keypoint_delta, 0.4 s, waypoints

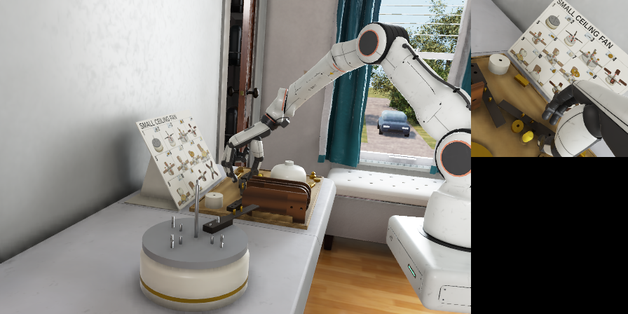R 44 386 1371, 0 100 0, -100 0 -1, 32, tips 21 39 176, 34 93 178, 9 93 178, -14 57 94, -30 56 85. Base. Camera 432, 1 23 97, 100 -5 0

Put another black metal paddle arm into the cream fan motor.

R501519500498501498498500498t500500500i500500500m500500500r500500500l500500500 B500500500
